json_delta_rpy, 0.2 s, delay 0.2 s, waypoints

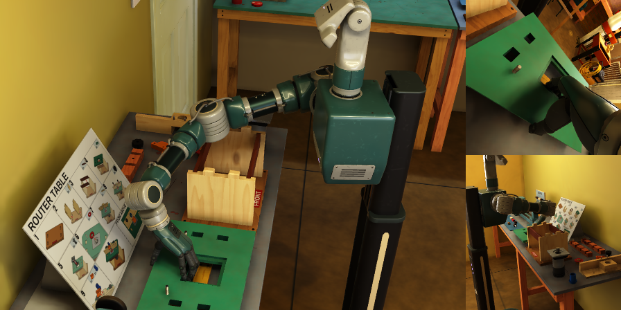R 482 182 39, 20 9 -98, -97 18 -18, 82, tips 16 -2 125, 21 95 125, 4 95 125, -12 98 122, -27 89 109. Base. Camera 388 1389 1172, -4 -84 -55, -100 2 3

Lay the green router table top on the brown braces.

{"arm": {"position": {"x": -1.2, "y": 0.1, "z": 37.8}, "rotation": {"roll": -0.2, "pitch": 0.7, "yaw": 0.5}, "grip": 0.70, "thumb": {"thumb_x": 1.6, "thumb_y": 48.6, "thumb_z": -6.3}, "index": {"index_x": -0.9, "index_y": -30.0, "index_z": -0.9}, "middle": {"middle_x": 0.0, "middle_y": -11.3, "middle_z": -0.8}, "ring": {"ring_x": 0.7, "ring_y": -8.7, "ring_z": 0.9}, "little": {"little_x": -0.7, "little_y": 3.1, "little_z": -0.9}}}
